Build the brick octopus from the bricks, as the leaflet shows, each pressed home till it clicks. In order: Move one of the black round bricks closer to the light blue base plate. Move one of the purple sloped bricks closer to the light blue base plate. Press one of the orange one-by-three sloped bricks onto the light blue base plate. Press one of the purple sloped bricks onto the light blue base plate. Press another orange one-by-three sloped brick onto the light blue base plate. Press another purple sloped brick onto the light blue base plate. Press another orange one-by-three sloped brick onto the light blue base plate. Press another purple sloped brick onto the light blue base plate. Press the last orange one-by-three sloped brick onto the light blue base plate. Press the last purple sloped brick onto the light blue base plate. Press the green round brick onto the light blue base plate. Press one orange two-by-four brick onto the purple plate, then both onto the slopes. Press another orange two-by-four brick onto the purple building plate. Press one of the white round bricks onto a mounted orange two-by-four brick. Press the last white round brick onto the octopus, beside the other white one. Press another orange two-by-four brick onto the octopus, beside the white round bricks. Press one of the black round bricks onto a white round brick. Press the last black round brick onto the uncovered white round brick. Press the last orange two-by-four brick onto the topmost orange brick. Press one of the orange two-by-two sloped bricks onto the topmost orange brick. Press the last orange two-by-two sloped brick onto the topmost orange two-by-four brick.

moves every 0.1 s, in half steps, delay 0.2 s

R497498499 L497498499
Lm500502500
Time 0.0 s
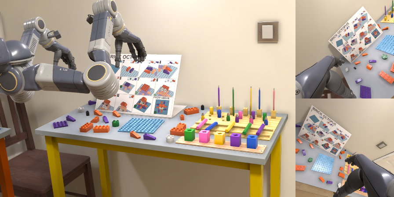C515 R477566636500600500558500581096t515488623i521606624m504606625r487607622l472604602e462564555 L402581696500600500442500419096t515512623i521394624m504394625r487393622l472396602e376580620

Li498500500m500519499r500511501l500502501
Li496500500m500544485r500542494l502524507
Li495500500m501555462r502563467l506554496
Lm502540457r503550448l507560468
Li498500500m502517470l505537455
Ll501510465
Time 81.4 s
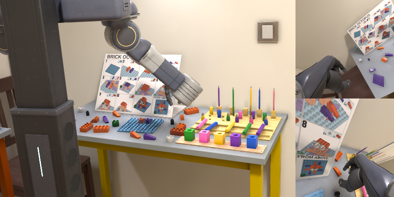C515 R522624687500600500587500550015t515525624i515568625m506543574r490540566l479539559e529589603 L372567703500600500458500409015t515474624i515432626m506456574r490460566l479461560e304542632

R517506504500536500500
R516508502500530500500
R513510501500524500500
R508514499502518499500
R506518498500512500500
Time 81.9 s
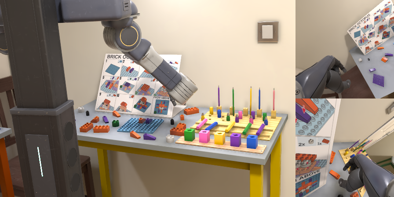C515 R528626689500600500599500515015t515525624i515568625m506543574r490540566l479539559e526589612 L372567703500600500458500409015t515474624i515432626m506456574r490460566l479461560e304542632

R504512499
hold
hold
R501512497e503498497
R501526497502498499500e500502494
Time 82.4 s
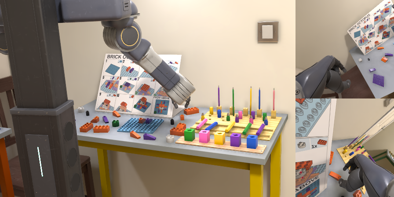C515 R529629689500600500600500505015t515525624i515568625m506543574r490540566l479539559e524590613 L372567703500600500458500409015t515474624i515432626m506456574r490460566l479461560e304542632

R501532497
R499532498
R499528498
R499524498
R499518498
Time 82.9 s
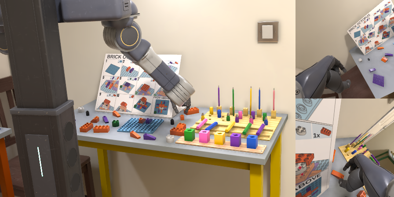C515 R529635689500600500600500506015t515525624i515568625m506543574r490540566l479539559e523591612 L372567703500600500458500409015t515474624i515432626m506456574r490460566l479461560e304542632

R501512497
hold
hold
Rt500503500i500496500
Rt500504500i500495500
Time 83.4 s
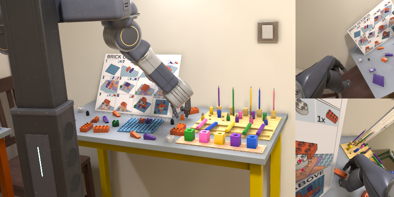C515 R529640689500600500600500506015t515525624i515568625m506543574r490540566l479539559e522592611 L372567703500600500458500409015t515474624i515432626m506456574r490460566l479461560e304542632

Rt500504500i500495500
Rt500504500i500495500
Rt500503500i500495500
Rt500503500i500494500
Rt500504500i501494500
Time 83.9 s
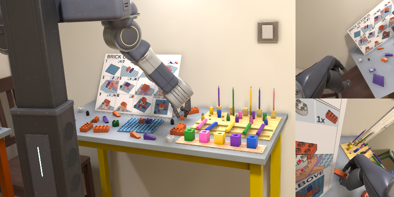C515 R529640689500600500600500506007t515531624i515562626m506543574r490540566l479539559e522592611 L372567703500600500458500409015t515474624i515432626m506456574r490460566l479461560e304542632

R499500498t500502500i500497499
Rt500506498i501493497m500500498r500500499l500500499
Rt501510497i502489496m500500497r500500497l500500497
Rt501511496i502489496m500500497
Rt501512496i502489496m500500497r500500497l501500497
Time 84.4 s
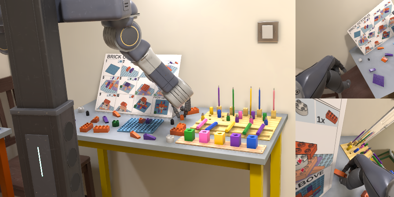C515 R529640689500600500600500506004t515532624i516558625m507544573r490540565l479539559e522592611 L372567703500600500458500409015t515474624i515432626m506456574r490460566l479461560e304542632

Rt501512497m500500497r500500497
Rm500500497l501501498
Rm500500497r499500497l500500498
hold
R502492499m500500497r500501497l500500498
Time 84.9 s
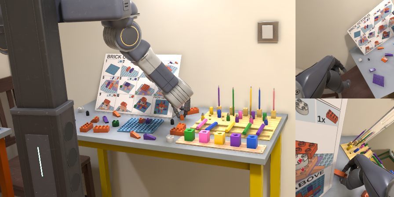C515 R529640689500600500600500506003t515532624i516558625m507544569r491540561l479540555e522593611 L372567703500600500458500409015t515474624i515432626m506456574r490460566l479461560e304542632

R502484499
R499476498m500500497r500501498l500501498
R499472498
R501468497e512488508
R499464498t502511496m500501498r500501499l500501499
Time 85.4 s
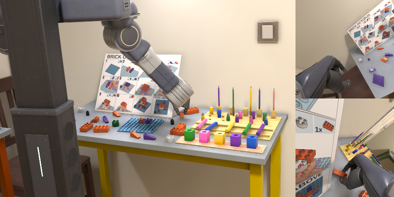C515 R529637689500600500600500506003t515532624i516558625m507544565r490541557l479540552e522592611 L372567703500600500458500409015t515474624i515432626m506456574r490460566l479461560e304542632

R492462495500494500500
R480462493500488500500
R465470488500480500500t502511497r499501499l500501500
R453480484500472500500
R447488484500468500500e504502481
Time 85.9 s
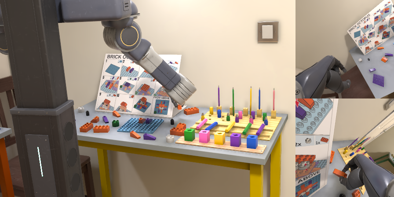C515 R526626688500600500599500512004t515532624i516558625m507545562r490542556l478541551e525590612 L372567703500600500458500409015t515474624i515432626m506456574r490460566l479461560e304542632

R447494484500466500500e504502483
R449498483498466501500e502504482
R449500483498466501500e501504480
R449500485500466500500e502502482
R451500485501466502500e504502481
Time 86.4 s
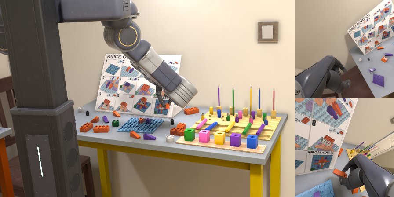C515 R513624684500600500592500539004t516532624i516558625m507545562r490543556l478542551e525591607 L372567703500600500458500409015t515474624i515432626m506456574r490460566l479461560e304542632

R453498484501468502500e506500483
R454498486500466500500
R452500486500466500500
R451500485501466502500
R450500483501466502500
